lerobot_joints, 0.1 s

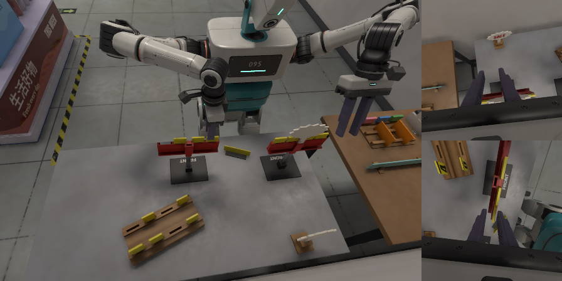R joints 137 46 -115 115 -57 88 150, 370 -197 1059, 1 0 -100, -100 -3 -1, 25. L joints 148 40 -117 101 -66 81 -127, 488 200 1175, 42 0 -91, 0 -100 0, 35. Torso joints 331. Base. Camera 807 -293 1676, -54 13 -83, 14 99 6
{"right_j1.pos": 137.4, "right_j2.pos": 46.5, "right_j3.pos": -114.6, "right_j4.pos": 115.2, "right_j5.pos": -57.1, "right_j6.pos": 87.8, "right_j7.pos": 149.6, "right_grip.pos": 19, "left_j1.pos": 147.9, "left_j2.pos": 40.3, "left_j3.pos": -116.9, "left_j4.pos": 101.1, "left_j5.pos": -66.4, "left_j6.pos": 81.5, "left_j7.pos": -126.9, "left_grip.pos": 27, "t1.pos": 330.6, "forward.pos": 0.0, "left.pos": 0.0, "turn_left.pos": 0.0}

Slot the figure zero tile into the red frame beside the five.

{"right_j1.pos": 133.3, "right_j2.pos": 48.0, "right_j3.pos": -115.4, "right_j4.pos": 109.1, "right_j5.pos": -60.6, "right_j6.pos": 88.8, "right_j7.pos": 138.4, "right_grip.pos": 22, "left_j1.pos": 147.8, "left_j2.pos": 40.2, "left_j3.pos": -116.9, "left_j4.pos": 101.0, "left_j5.pos": -66.4, "left_j6.pos": 81.5, "left_j7.pos": -127.0, "left_grip.pos": 27, "t1.pos": 330.4, "forward.pos": 0.0, "left.pos": -0.1, "turn_left.pos": 0.0}
